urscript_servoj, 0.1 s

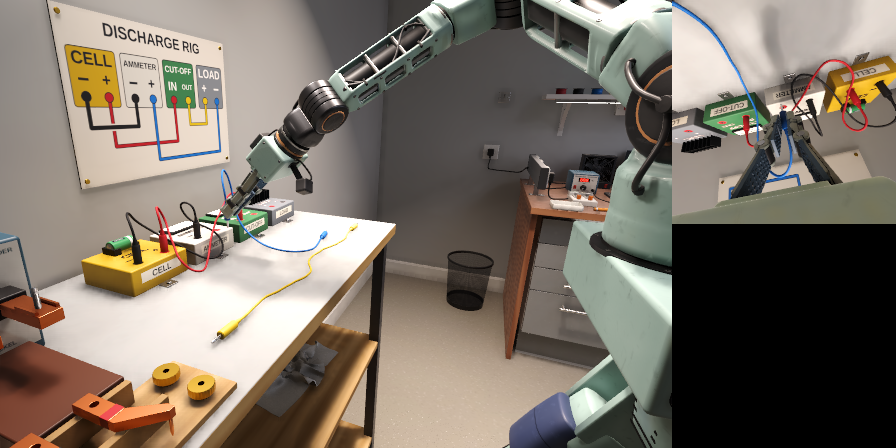R joints -117 -58 -121 106 -117 24 73, 681 -181 102, 71 -4 -71, 6 100 0, 11. Torso joints 353. Base. Camera 251 452 298, 30 -91 -30, -95 -32 2
servoj([-2.0460, -1.0106, -2.1141, 1.8442, -2.0405, 0.4175, 1.2799])
rq_move(235)
set_torso([0.353])
set_base([0.000, 0.000, 0.0000])

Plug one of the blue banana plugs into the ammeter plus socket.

servoj([-2.0874, -1.0220, -2.1401, 1.7923, -2.0054, 0.4060, 1.2501])
rq_move(255)
